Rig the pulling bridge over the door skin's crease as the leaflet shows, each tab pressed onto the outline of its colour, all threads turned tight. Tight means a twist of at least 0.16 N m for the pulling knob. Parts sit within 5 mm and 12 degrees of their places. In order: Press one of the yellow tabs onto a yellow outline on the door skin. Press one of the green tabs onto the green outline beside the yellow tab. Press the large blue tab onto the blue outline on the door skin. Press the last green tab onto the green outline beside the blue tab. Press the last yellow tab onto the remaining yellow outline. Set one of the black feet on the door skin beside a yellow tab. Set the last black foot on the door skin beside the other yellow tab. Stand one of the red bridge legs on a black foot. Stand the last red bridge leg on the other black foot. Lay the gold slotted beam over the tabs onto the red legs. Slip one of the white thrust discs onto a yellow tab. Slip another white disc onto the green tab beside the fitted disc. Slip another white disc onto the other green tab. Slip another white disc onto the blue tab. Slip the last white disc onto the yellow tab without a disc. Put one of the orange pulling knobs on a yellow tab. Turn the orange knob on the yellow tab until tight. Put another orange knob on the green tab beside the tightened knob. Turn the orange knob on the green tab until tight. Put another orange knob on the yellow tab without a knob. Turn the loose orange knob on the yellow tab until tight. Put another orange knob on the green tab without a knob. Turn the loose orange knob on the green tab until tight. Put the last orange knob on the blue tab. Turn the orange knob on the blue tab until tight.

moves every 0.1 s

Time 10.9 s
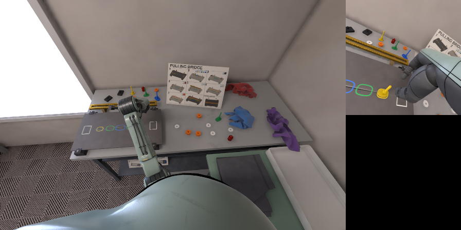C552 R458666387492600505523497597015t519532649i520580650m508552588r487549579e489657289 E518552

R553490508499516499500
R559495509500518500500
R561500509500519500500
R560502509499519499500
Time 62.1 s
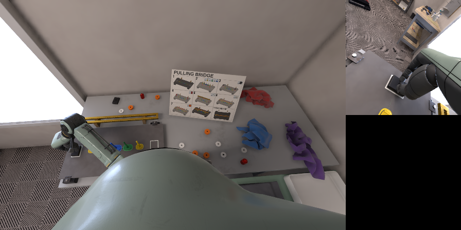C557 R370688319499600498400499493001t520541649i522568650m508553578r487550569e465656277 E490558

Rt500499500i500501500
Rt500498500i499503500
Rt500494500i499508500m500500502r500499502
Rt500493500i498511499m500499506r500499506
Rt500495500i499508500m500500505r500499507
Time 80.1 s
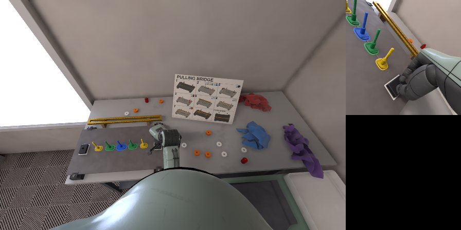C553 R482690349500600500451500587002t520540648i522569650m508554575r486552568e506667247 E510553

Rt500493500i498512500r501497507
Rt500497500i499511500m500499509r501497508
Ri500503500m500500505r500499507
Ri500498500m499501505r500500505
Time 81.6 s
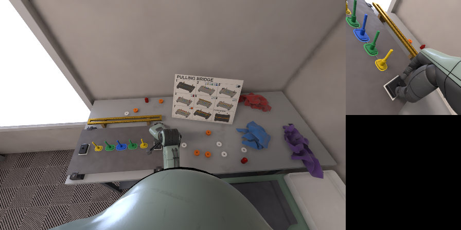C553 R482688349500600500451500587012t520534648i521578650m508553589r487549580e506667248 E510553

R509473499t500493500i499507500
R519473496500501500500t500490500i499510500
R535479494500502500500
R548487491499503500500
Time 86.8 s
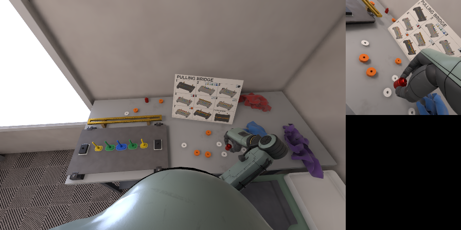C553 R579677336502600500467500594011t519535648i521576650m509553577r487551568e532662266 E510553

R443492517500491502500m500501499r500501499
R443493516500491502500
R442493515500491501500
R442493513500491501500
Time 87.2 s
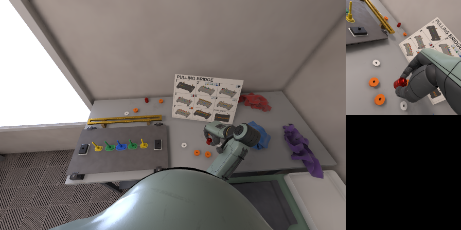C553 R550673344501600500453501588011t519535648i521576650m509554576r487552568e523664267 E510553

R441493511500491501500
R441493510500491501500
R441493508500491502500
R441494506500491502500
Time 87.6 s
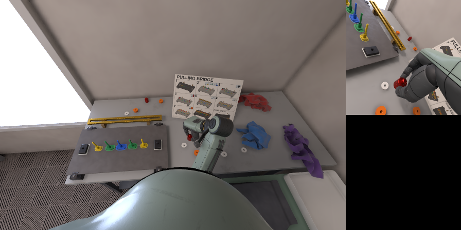C553 R524670348501600499441502581011t519535648i521576650m509554576r487552568e516665267 E510553

R441494505500491501500
R440495504500491501500
R440497503500491501500
R442501501500491501500
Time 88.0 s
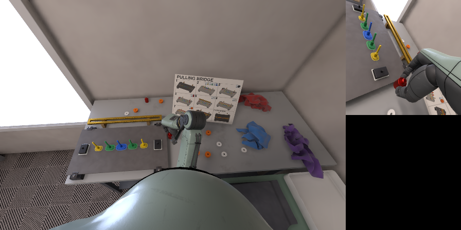C553 R497668350502600499431503572011t520535648i521576650m509554576r487552568e510666268 E510553

R447506500500492501500
R460514499500494502500
R474521499500496502500
R488522500
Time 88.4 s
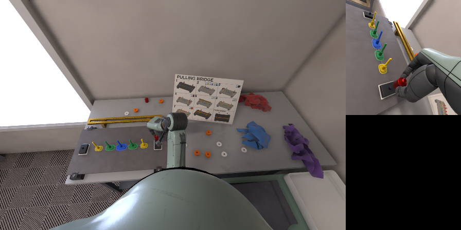C553 R482675350502600498425503566011t520535648i521576650m509554576r487552568e506666265 E510553

R497518501
R500510500
hold
R500501500501500500500
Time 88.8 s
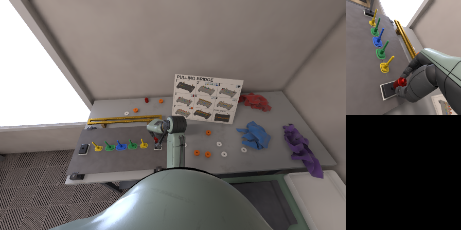C553 R481679350501600498425502566011t520535648i521576650m509554576r487552568e506667261 E510553

hold
hold
R501506499500500501500
R501512499500500502500
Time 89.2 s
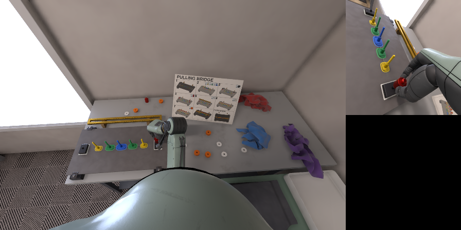C553 R482681349500600499425501566011t520535648i521576650m509554576r487552568e506667260 E510553

R501511499
R500508500
R500508500
R500508500
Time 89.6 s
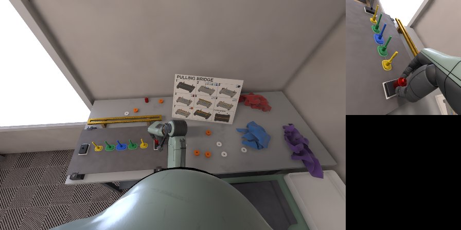C553 R482685349499600499425500566011t520535648i521576650m509554576r487552568e506667258 E510553

R500508500
R500507500
hold
hold
R500501500t502511497i501490497
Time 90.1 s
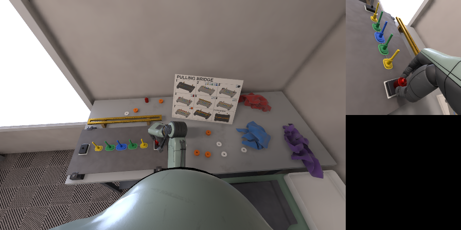C553 R482687349499600499425500566011t520535648i521576650m509554576r487552568e506667256 E510553

Rt500504499i500497499
R500500500t500499500i500501500
hold
Rt500499500
Rt500499500i500501500
Rt500497500i500503500
Rt500493500i499508500m500499504r500499503
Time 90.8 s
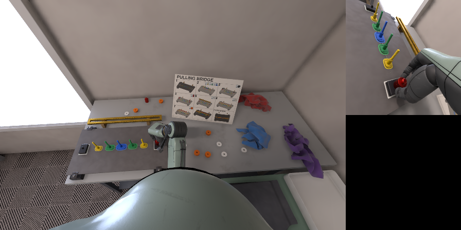C553 R482687349499600499425500566016t519531649i521580650m509554576r487552568e506667256 E510553

Rt500493500m500498508r500499506
Rm500498509r500499506
Rm499499508r500499507
Rm499500506r500499506
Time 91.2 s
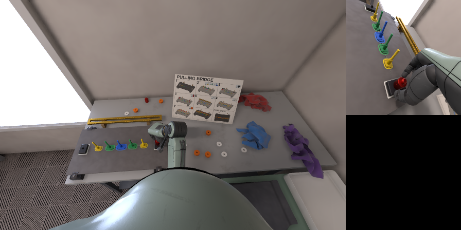C553 R482687349499600499425500566024t519526648i520586650m508552586r487550576e506667256 E510553

Rm500500503r500498505
Rm500501502
hold
R500499500m500501501
R500497500m500500501
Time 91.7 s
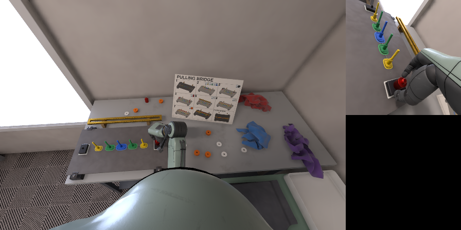C553 R482687349499600499425500566025t519525648i520586650m508552589r487548579e506667256 E510553

R500490500
R500481500t500499500i499502500
R499471503
R498465507500502501500
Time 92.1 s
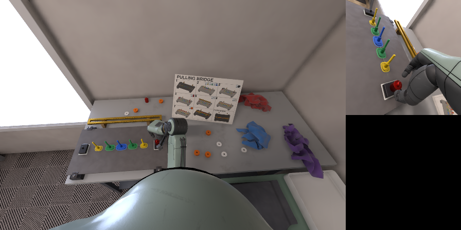C553 R482679350499600499425500566026t519525648i519588650m508552590r487548579e506667261 E510553

R495470518500505501500
R491481531500508501500
R487492545501512501500
R484499554502514501500
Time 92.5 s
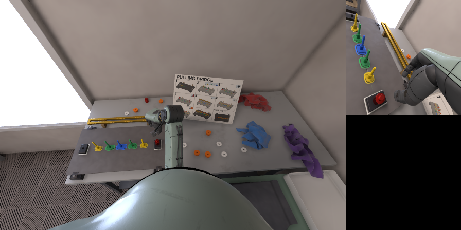C553 R478670363498600500434498575027t519524648i519588650m508552590r487548579e505664275 E510553

R483504557502515501500
R483508558503516501500
R483511558504516501500
R483512558504516500500
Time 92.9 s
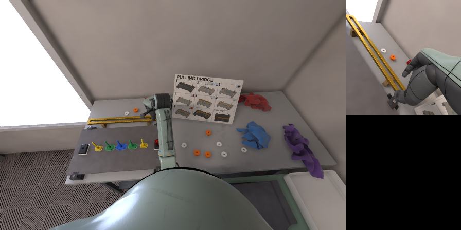C553 R470673389497600502454496589027t519524648i519588650m508552590r487548579e500659289 E510553

R483512557504516500500
R483513557504515500500
R484513553504514500500
R485512549504514500500
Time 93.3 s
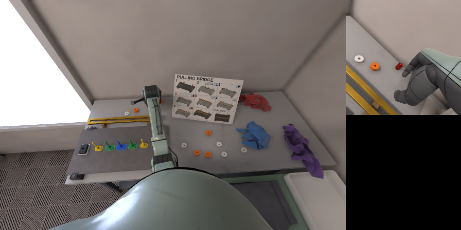C553 R463678414498600506475494597027t519524648i519588650m508552590r487548579e494650303 E510553

R487511544504513500500
R487510540504511500500
R489510537504510500500
R490509534503509500500
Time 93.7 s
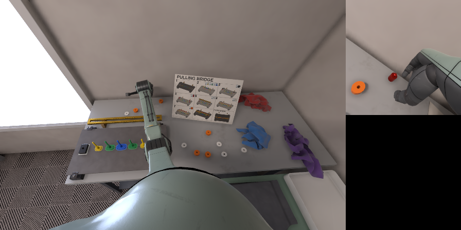C553 R457683433499600509493491599027t519524648i519588650m508552590r487548579e487640316 E510553

R491508531503509500500
R493507525503507500500
R495505516502504499500
R497503509502503499500
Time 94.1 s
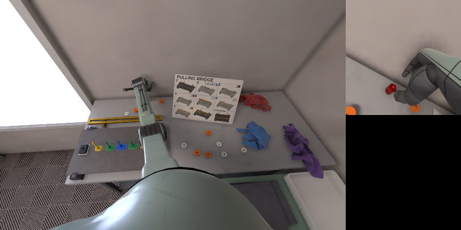C553 R454686444500599511503489599027t519524648i519588650m508552590r487548579e483628325 E510553

hold
hold
hold
hold
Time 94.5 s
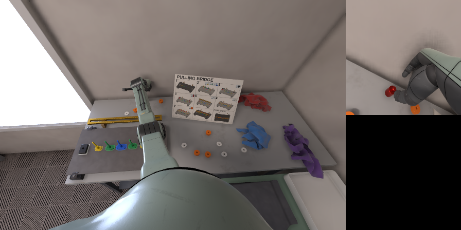C553 R454686445501599512504488599027t519524648i519588650m508552590r487548579e482628326 E510553

R501510500
R502520500499500501500t500502500i500499500
R502527500t500505500i500495500
R500528500
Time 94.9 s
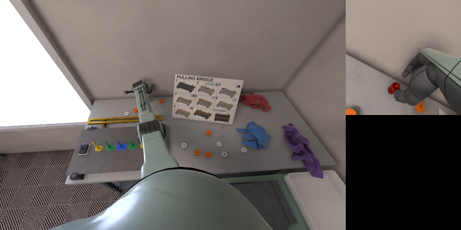C553 R454694445500599512504488599024t519526648i519587650m508552590r487548579e482626327 E510553

R499523500t500504500i500495500
R500515499t500503500i500495500
R500507500t500503500i500495500
Rt500503500i500495500
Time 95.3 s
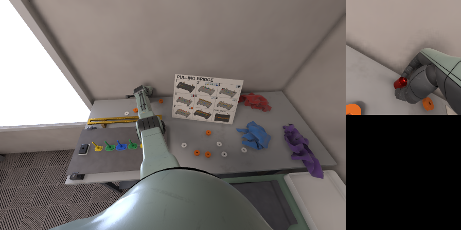C553 R454701445500599512504488599017t519531649i520581650m508552589r487548579e481623329 E510553

Rt500504500i501495500
Rt500504500i501495500
Rt500504500i500499500
Rt500504499i500495499m500500499
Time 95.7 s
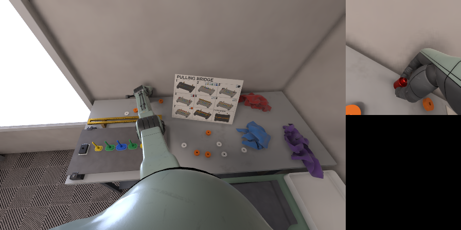C553 R454701445500599512504488599012t519534649i521578651m508552589r487548579e481622329 E510553

Rt501509498i501489497m500500497r500500497
Rt502514496i503484495m500500496r500500496
Rm500500496
R500496500t501516496i502485496m500500496r500500496
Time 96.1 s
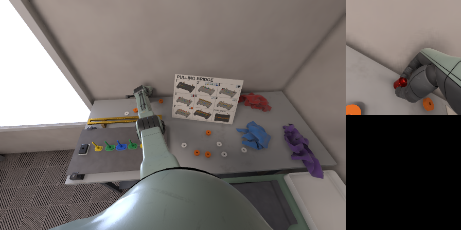C553 R454701445500599512504488599011t519534648i522575650m508552585r487548576e481622329 E510553

R500490500m500500496
R500483500t502516496m500500496r500500497
R500477499m500500496r500501497
R496470495
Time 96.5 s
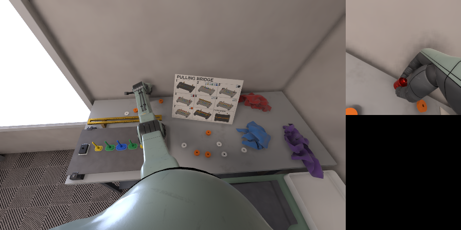C553 R454692445500599512504488599011t519534649i521576650m508553580r487549571e482626327 E510553

R491466488m500500496r500501497
R484469479500499500500
R478475470m500501497r500501498
R472480463499498499500
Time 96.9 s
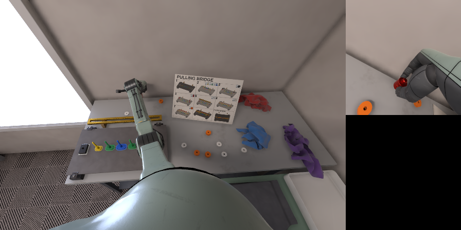C553 R446679434500599513503487599011t519534649i521576650m508553576r487550569e480636318 E510553

R467483458
R464485453499498500500t503516496r500502499
R463487451
R463488451499498500500
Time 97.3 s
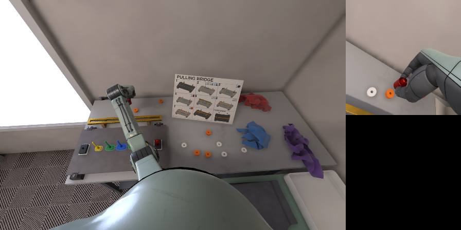C553 R430673413499599513500487599011t519534649i521576650m508553576r487552568e475644305 E510553

R462489451
R462491451499498500500
R462492451
R462493451498498500500
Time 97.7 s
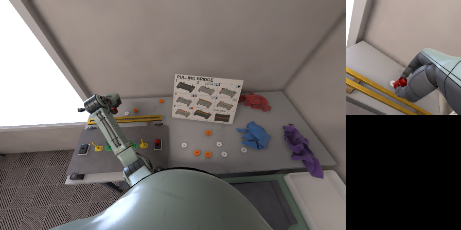C553 R413669391499599513498487599011t520534649i521576650m508553576r487552568e470649294 E510553

R462493451498498500500
R462495451499498500500
R462495451499498500500
R462496450499498500500
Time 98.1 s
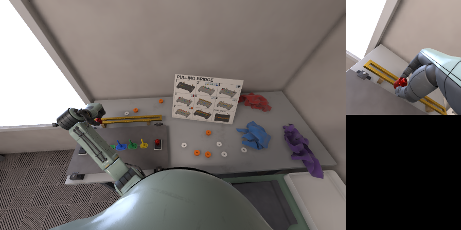C553 R396666369498599512495488599011t520534649i521576650m508553576r487552568e464651285 E510553

R462499450499498500500
R462502451499498500500
R463506452499498500500
R469512459
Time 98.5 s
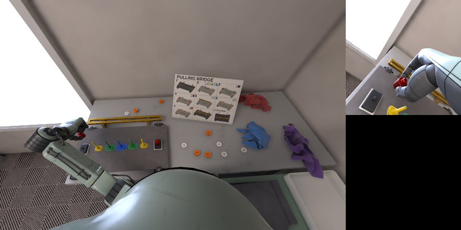C553 R380668348498599511492488599011t520534649i521576650m508553576r487552568e457651276 E510553

R478520471499499500500
R488523484
R495521493
R499515498
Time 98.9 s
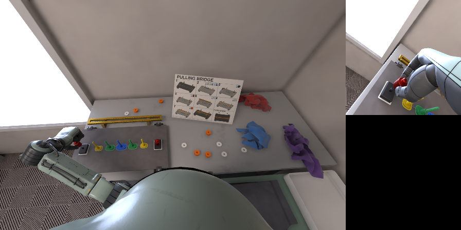C553 R375677341498599511491489599011t520534649i521576650m508553576r487552568e457652271 E510553

hold
hold
hold
hold
R500508501501500500500
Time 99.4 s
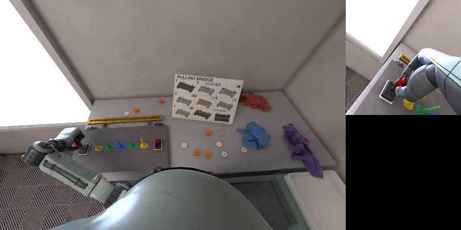C553 R375678341498599511491489599011t520534649i521576650m508553576r487552568e457652271 E510553

R499514501
R499514501
R500510500
R501510500
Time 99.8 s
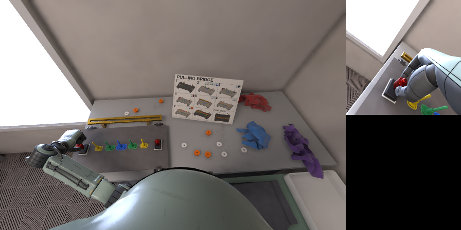C553 R375684342498599511491489599011t520534649i521576650m508554576r487552568e458653270 E510553

R500509500
R501508500
R501507500
R500504500
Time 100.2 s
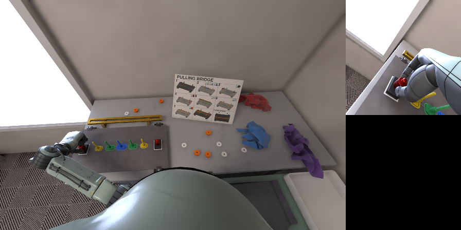C553 R375688342498599511491488599011t520534649i521576650m508554576r487552568e459654270 E510553

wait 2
Rt501508498i501492498
Rt500499500i500499500
R500500500i500501500
hold
Rt500499500i500501500
hold
Rt500495500i499505500m500500501r500500501
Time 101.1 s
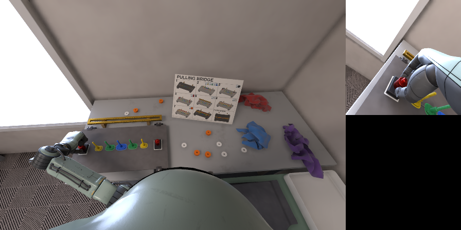C553 R375688342498599511491488599015t519532649i521578651m508553576r487552568e459654270 E510553

Rt500492500i499509499m500498504r500498505
Rt500493500m500499508r500497508
Rt500497500r500497508
Rm500500508r500499506
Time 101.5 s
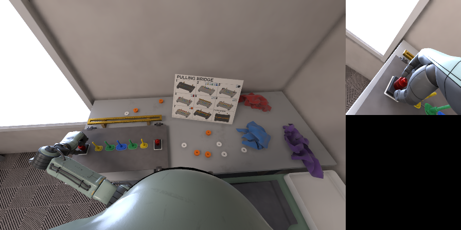C553 R375688342498599511491488599025t519525649i520587650m508552583r487549575e459654270 E510553

Rm500500506r500500504
Rm500500503r500500503
Rm499501502
hold
R500499500
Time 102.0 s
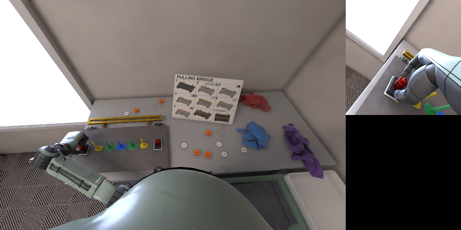C553 R375688342498599511491488599026t519525649i520587650m508552589r487549580e459654270 E510553

R500496500m500500501
R500490500
R500483500
R501476500
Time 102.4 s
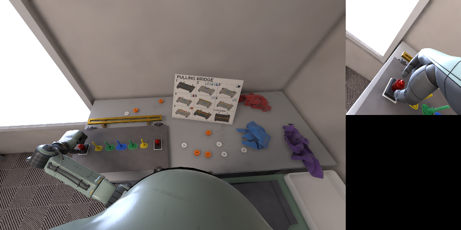C553 R375684342498599512491488599026t519525649i520588650m508552589r487549580e458653270 E510553

R500476500
R500482500
R500489499
hold
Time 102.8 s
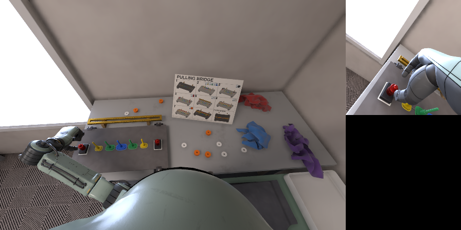C553 R375675342498599512491488599026t519525649i520588650m508552589r487549580e456652271 E510553

hold
hold
Rt500499500i500501501m500500501
Rt500491502i501508502m499501514
Rt500478502i503522502m499512537
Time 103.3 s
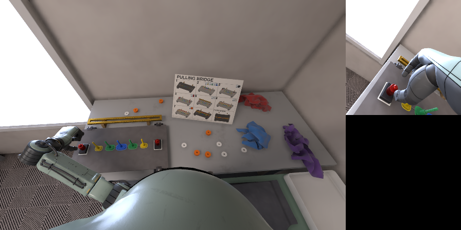C553 R375675342498599511491488599029t519523649i520590651m508552593r487549580e456652271 E510553

Rt501472500i507531499m498545554
Rt501472497i507524498m500569544
Rt500481496m502560522
Rt500490498i505507499m502530503
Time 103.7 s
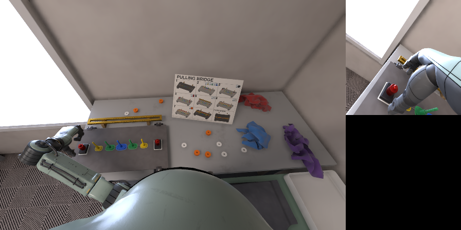C553 R375675342498599511491488599100t520493649i527620650m506605649r487549580e456652271 E510553

Rm501511500
hold
hold
Rm500501500
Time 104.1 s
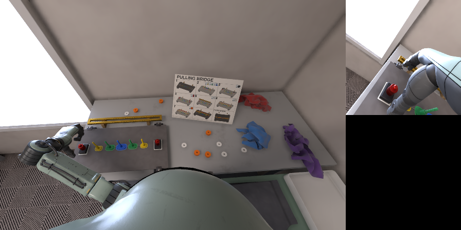C553 R375675342498599511491488599115t520487648i531625649m508625650r487549580e456652271 E510553

R503498504t500503501i500494501m500496500
R508494511499500500500t500506501i500491501m500493500
R515492522498501500500t500510501i500489500m500490500
R524492535497502500500t500511501i500490500m500489500
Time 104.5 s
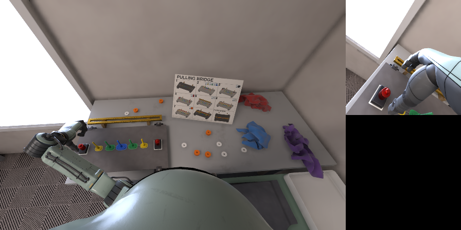C553 R380672349498600509492490599101t520495649i531614650m508617650r487549580e457651274 E510553

R531496544496501499500t500511500i500490500m500489500
R536500548497501499500t500510500i500490500m500489500
R539504547498501500500t500510500i500489500m500489500
R542508544498501500500t500510500i500489500m500489500
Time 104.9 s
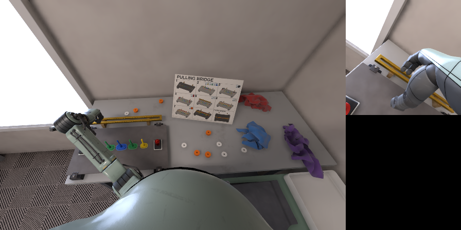C553 R396673369499600504493496600075t520508649i531601650m508603650r487549580e462651284 E510553

R544510543498501499500t500510500i500496500m500494500
R545512541t500508500i500496500m500495500
R544513538499500500500t500502500m500496500
R540512534499500500500t500502500
